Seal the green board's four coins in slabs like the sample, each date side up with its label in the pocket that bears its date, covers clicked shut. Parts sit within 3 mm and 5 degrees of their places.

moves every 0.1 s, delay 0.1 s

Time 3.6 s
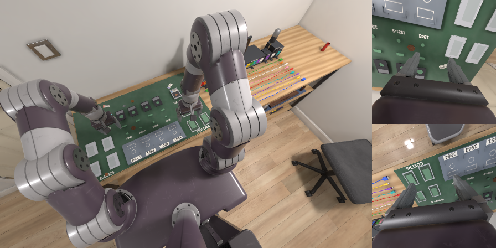C563 R509671349499600498403499475094e515547324 L393689332501600499411500454070e412570301 E473563

R533540521501513499500 L471536478501500501500
R533540521502512499500 L476531481
R532538521502512499500 L481524485
R527532517501510500500 L488515489
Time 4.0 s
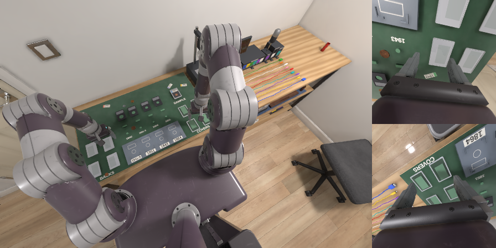C563 R521687357500600499400500491094e523562340 L384701325501600500411501454070e402581300 E473563

R521524513501508500500 L493508493
R515516508501506499500
R508509504501503499500
R504503502501501500500 L500499499
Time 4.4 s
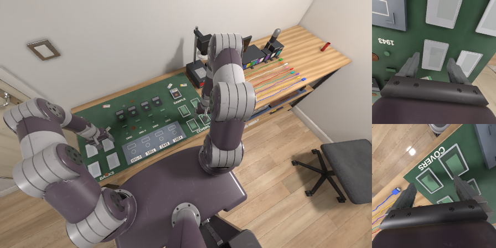C563 R527695361500600499400500500094e527569346 L382704323500600500411500454070e400583299 E473563

hold
hold
hold
hold
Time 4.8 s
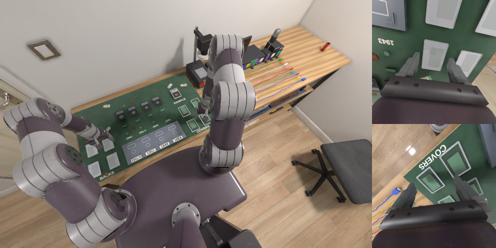C563 R528695361500600500400500500094e528569346 L382704323500600500411500454070e400583299 E473563

hold
R500499498
hold
R500499499
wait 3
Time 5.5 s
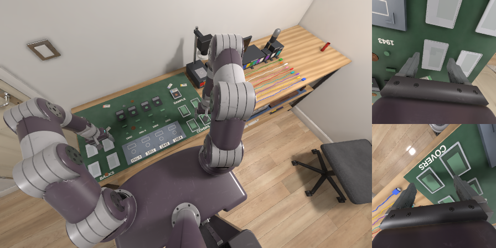C563 R528695361500600500400500500094e528569346 L382704323500600500411500454070e400583299 E473563

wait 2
L501504499
L501509499
L500509500
L500506500
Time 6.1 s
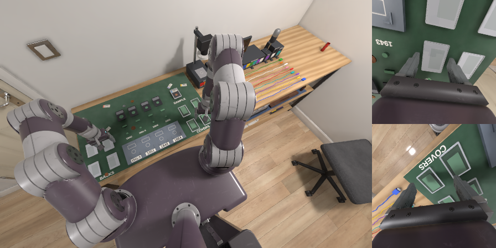C563 R528695361500600500400500500094e528569346 L382707323500600500411500454070e400586300 E473563

L500503499
hold
hold
L500499499500500500486
hold
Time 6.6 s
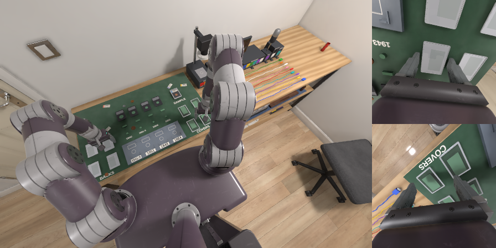C563 R528695361500600500400500500094e528569346 L382708323500600500411500454070e399587300 E473563

hold
hold
L501499499
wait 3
L500495499
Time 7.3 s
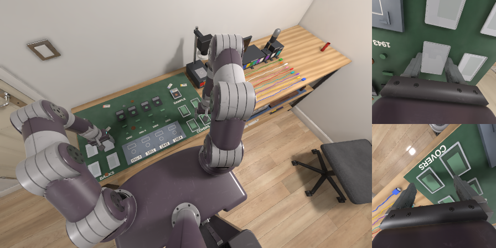C563 R528695361500600500400500500094e528569346 L382708323500600500411500454058e399587300 E473563

L502490499
L510486497
L520485494
L534486491
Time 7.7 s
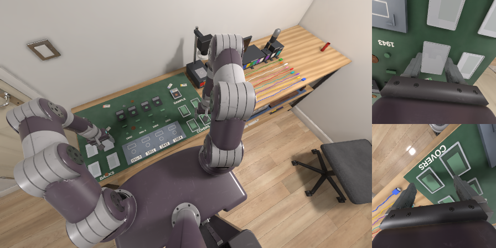C563 R528695361500600500400500500094e528569346 L385703322500600500411500454058e403581299 E473563

L546490488
L554496487
L557502486
L550505487
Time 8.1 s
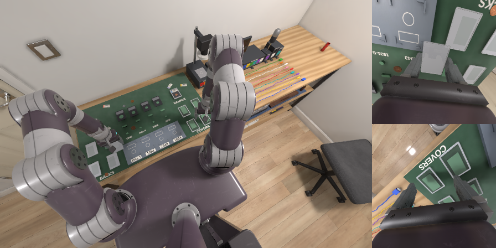C563 R528695361500600500400500500094e527569346 L405700318499600500411500454058e416575302 E473563

L539507489
L525507492
L514506495
L506503498
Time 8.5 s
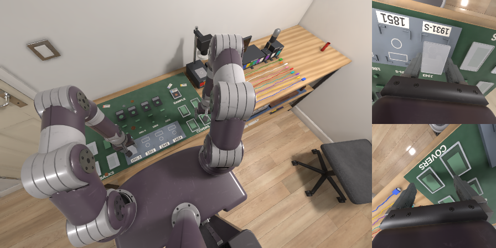C563 R528695361500600500400500500094e527569346 L421703314500600500411500454058e423577305 E473563

L502501499
hold
hold
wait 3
Re500500499 L499503499e498503507
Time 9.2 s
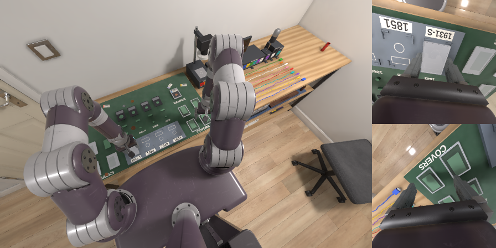C563 R528695361500600500400500500094e527569346 L421704314500600500411500454058e424577305 E473563

L499506499
L499506499
L499504499
hold
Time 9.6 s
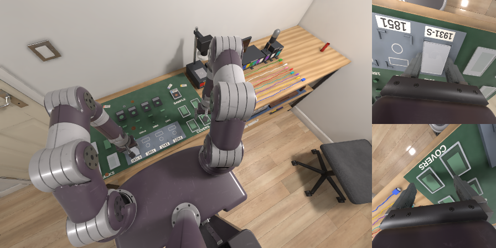C563 R528696361500600500400500500094e527570345 L421707314500600500411500454058e423580307 E473563

L500499499500500500507
L500499499
hold
hold
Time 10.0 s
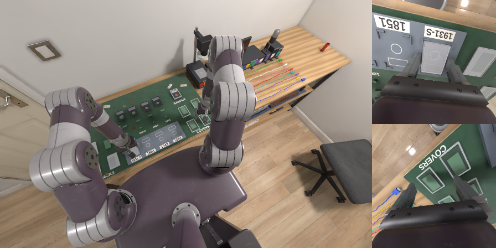C563 R528696361500600500400500500094e527570345 L421707314500600500411500454065e423580307 E473563

hold
hold
L500495499
L499490498
L494487495
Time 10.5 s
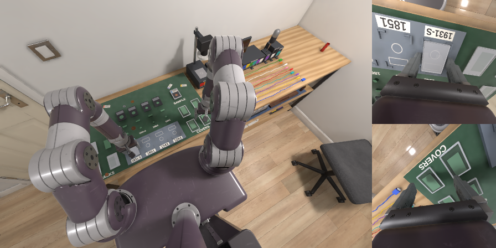C563 R528696361500600500400500500094e527570345 L421705313500600500411500454065e423578306 E473563

L487486491500500500505
L477490485
L469496481
L464499478
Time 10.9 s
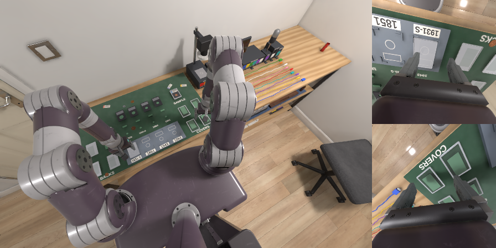C563 R527696361500600500400500500094e527570346 L411701308500600500411500454070e414574301 E473563

L463500477
L467502480
L474505484
L482506490
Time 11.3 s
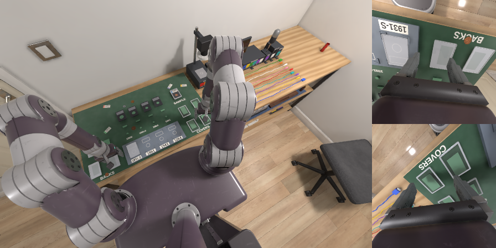C563 R528696361500600500400500500094e528570346 L398703299501600500411500454070e402576294 E473563

L489505495
L495502498
Le494500506
Le494499507
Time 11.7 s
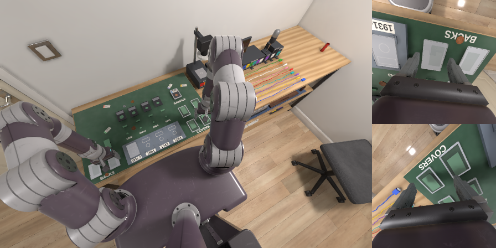C563 R528696361500600500400500500094e527570346 L395704298500600500411500454070e400578292 E473563

L500499499e494499508
Re500500501 Le503501497
hold
hold
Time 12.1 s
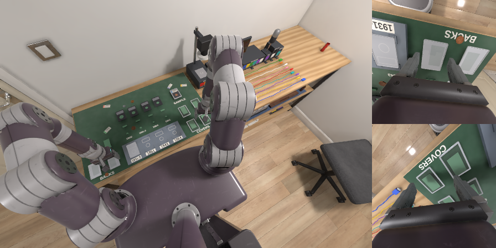C563 R528695361500600500400500500094e527570346 L395704298500600500411500454070e401577291 E473563

hold
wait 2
L501505500
L502510500
L502509500
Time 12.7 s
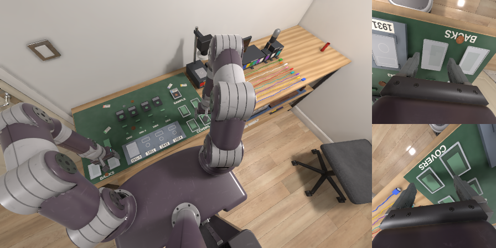C563 R528695361500600500400500500094e527570346 L395705298500600500411500454070e401579292 E473563

L501505500
L500502499
hold
hold
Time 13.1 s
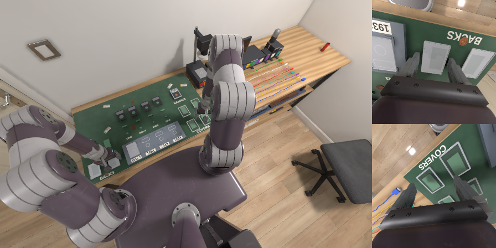C563 R528695361500600500400500500094e527570346 L395708298500600500411500454070e401581292 E473563

L501500499501500500486
Le503501497
L500499499
Le504501496
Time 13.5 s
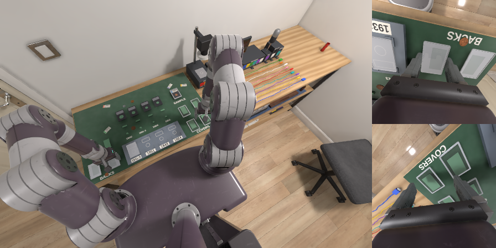C563 R528695361500600500400500500094e527570346 L396708298500600500411500454058e400581292 E473563

Le505501496
Le506502495
Le506501495
Le506501495
Le506501495
Le506501495
Le506501495
L500499499
L500495499
L502491500
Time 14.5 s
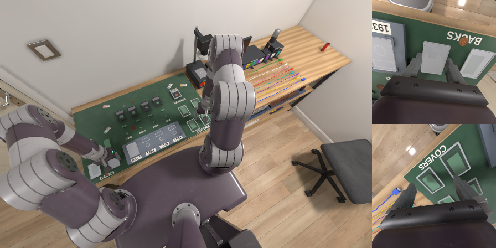C563 R528695361500600500400500500094e527570346 L396707298500600500411500454058e400580292 E473563

Re500500501 L509487504e513489499
L517485509e521487503
L529485516500500500500e529488508
L540488521
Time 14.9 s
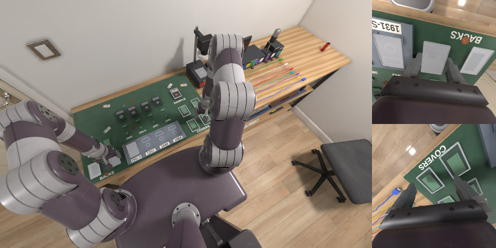C563 R528695361500600500400500500094e528569346 L401701301500600500411500454058e409574294 E473563

L547494525
L551499527
L552503528
L551505528
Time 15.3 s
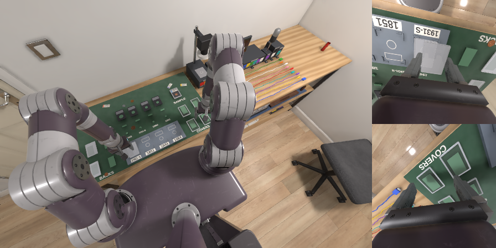C563 R528694361500600500400500500094e527569346 L424699314500600500411500454058e427573303 E473563

L544506524
L534506518
L522506511
L513506506
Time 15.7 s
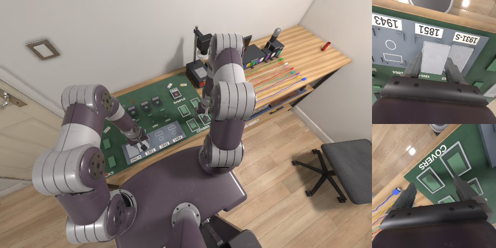C563 R527694361500600500400500500094e527569346 L439702323499600500411499454058e440576307 E473563

L506504502
hold
hold
hold
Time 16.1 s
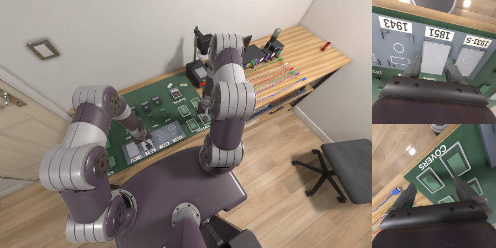C563 R527694361500600500400500500094e527569346 L441703324500600500411500454058e441578308 E473563

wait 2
L499499499
hold
L499499499
hold
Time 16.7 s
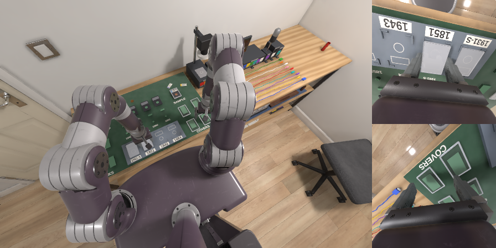C563 R528694361500600500400500500094e527569346 L440703324500600500411500454058e441578308 E473563

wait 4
L499503499
L499506499
L499506499
L500504499
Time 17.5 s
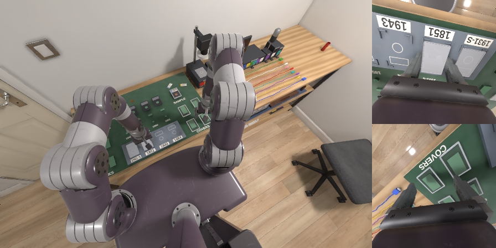C563 R528694361500600500400500500094e527569346 L440705324500600500411500454058e441580308 E473563

hold
L500500499500500500507
hold
hold
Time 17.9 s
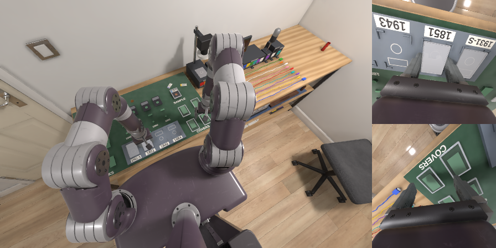C563 R528694361500600500400500500094e527569346 L440706324500600500411500454064e441580309 E473563

hold
hold
hold
L500495499
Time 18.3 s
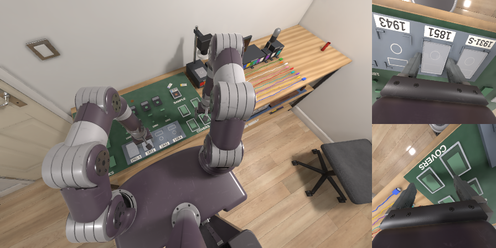C563 R528694361500600500400500500094e527569346 L440706324500600500411500454065e441580309 E473563

L498491498
L491487494
L483485488500500500505
L471488482
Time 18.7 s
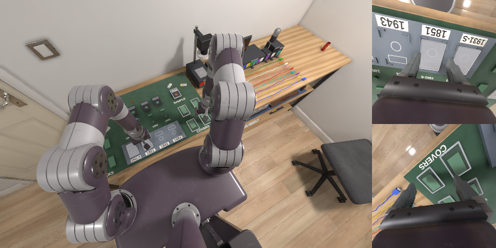C563 R527694361500600500400500500094e527569346 L435700321500600500411500454070e438575306 E473563

L460492477
Re500500501 L453496473e461495483
L449499470
L447499469
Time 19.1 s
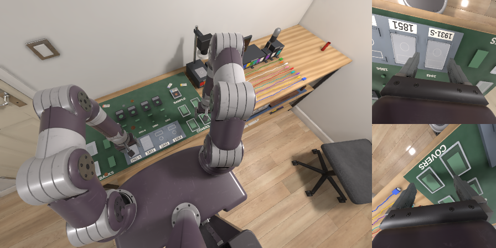C563 R528694361500600500400500500094e527568346 L417698310500600500411500454070e421572300 E473563

L446499469
L446499471
L446499471
L446500471
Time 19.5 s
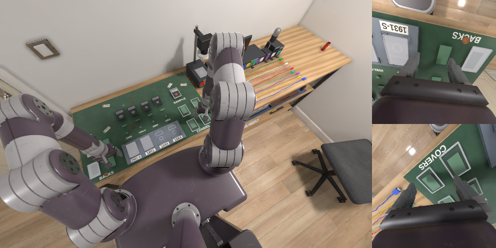C563 R528694361500600500400500500094e528568346 L392699295500600500411500454070e400572291 E473563

L448502473
L455504477
L464505482
L476505488
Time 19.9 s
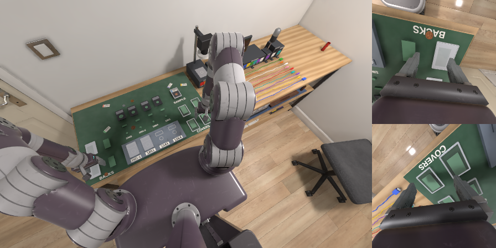C563 R528693361500600500400500500094e528568346 L376701287501600500411500454070e386574280 E473563

L487505492
L494503496
hold
hold
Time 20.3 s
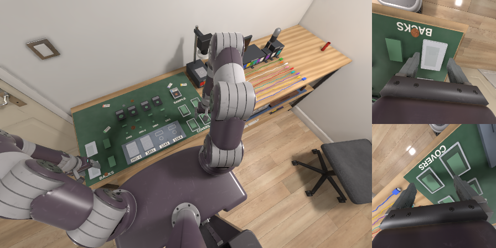C563 R528694361500600500400500500094e528568346 L372702285500600500411500454070e383576278 E473563

hold
hold
hold
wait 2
L501500499
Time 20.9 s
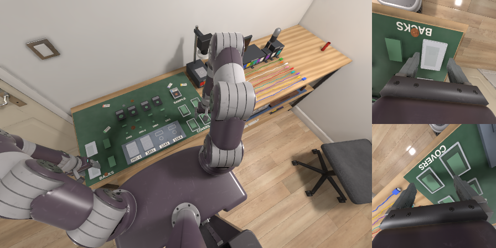C563 R528694361500600500400500500094e528568346 L372702285500600500411500454070e383576278 E473563

hold
L501499500
hold
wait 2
L502505500
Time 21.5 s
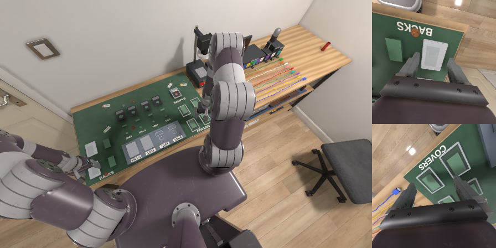C563 R528694361500600500400500500094e528568346 L372702285500600500411500454070e383576278 E473563

L503509501
L502508501
L501505500
hold
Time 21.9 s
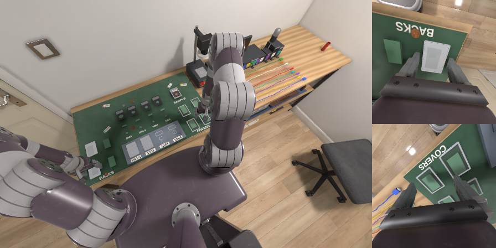C563 R528694361500600500400500500094e528568346 L373706285500600500411500454070e383580279 E473563

L500500499
L500500499500500500486
hold
L501499500
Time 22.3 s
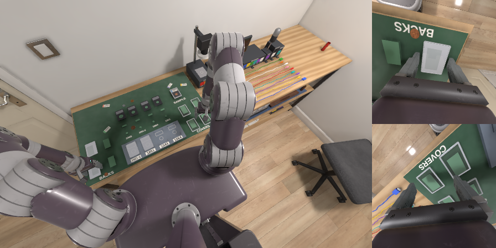C563 R528694361500600500400500500094e528568346 L373706285500600500411500454057e383580279 E473563

hold
hold
hold
L500495499
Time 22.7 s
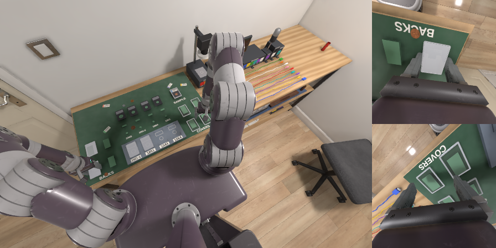C563 R528694361500600500400500500094e528568346 L373706286500600500411500454058e383580279 E473563

L502490500
L508486503
L517485508
L528486515
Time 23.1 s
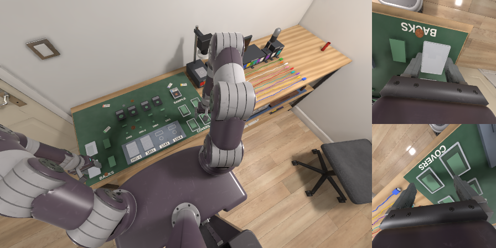C563 R528693361500600500400500500094e528568346 L376701288500600500411500454058e386575281 E473563

L538489520
L545493524
L548497526
L550499528
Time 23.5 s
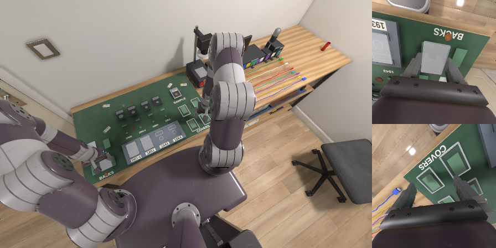C563 R528694361500600500400500500094e527568346 L398698299499600500411499454058e400571293 E473563

L550499528
L550499528
L549498529
L550498530
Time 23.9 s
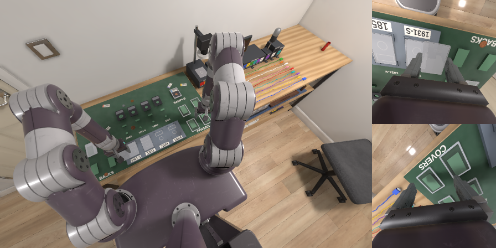C563 R528694361500600500400500500094e527568346 L420698311499600500411499454058e420571303 E473563

L550498531
L550498530
L550498530
L550501530
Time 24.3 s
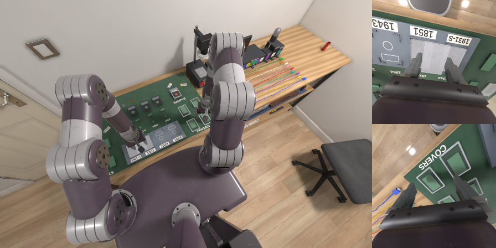C563 R528694361500600500400500500094e527568346 L439699321500600500411500454058e440572312 E473563

L548503529
L540504526
L531505518
L521506511
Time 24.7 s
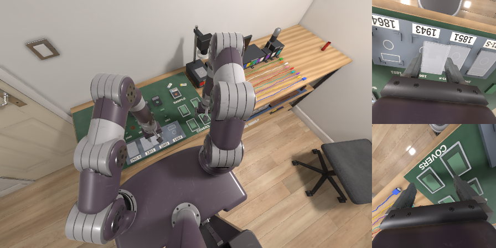C563 R527694361500600500400500500094e527568346 L458701332499600499411499454058e454576314 E473563

L512506506
L505504502
hold
hold
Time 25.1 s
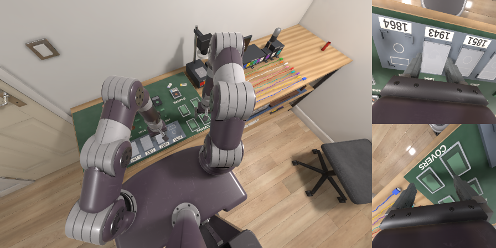C563 R527694361500600500400500500094e527568346 L460703334500600500411500454058e457578315 E473563

L500499499
hold
hold
L499499499
hold
L499499499
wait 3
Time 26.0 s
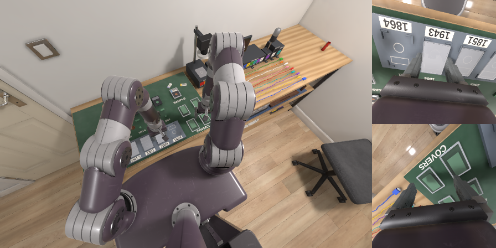C563 R527694361500600500400500500094e527568346 L460703334500600500411500454058e456578315 E473563

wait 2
L499503499
L499506499
L499505499
L499503499
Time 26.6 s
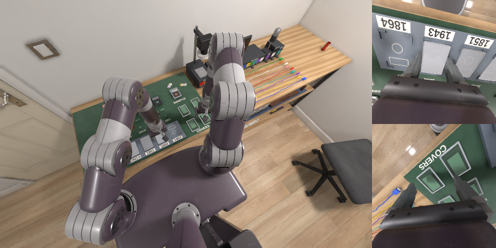C563 R527694361500600500400500500094e527568346 L459705334500600500411500454058e456580315 E473563

hold
L500500498501500500507
hold
hold
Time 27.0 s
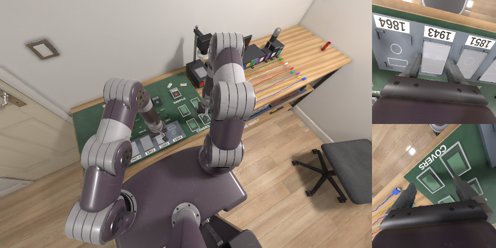C563 R527694361500600500400500500094e527568346 L459705334500600500411500454065e457580316 E473563

hold
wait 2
L499495499
L498490499
L491487497
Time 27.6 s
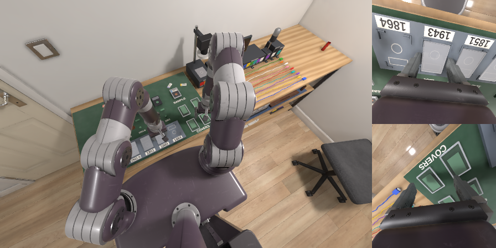C563 R527694361500600500400500500094e527568346 L459703333500600500411500454065e456578315 E473563

L481485495500500500505
L468488493
L457492491
L448495489
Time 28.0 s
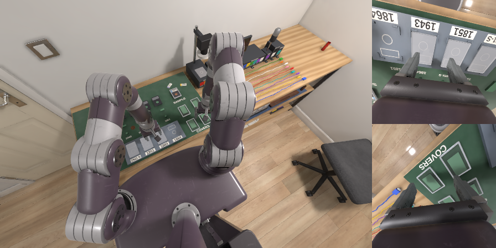C563 R527694361500600500400500500094e527568346 L443698330500600500411500454070e445573314 E473563

L444498488
L443499488
L442500487
L441500487
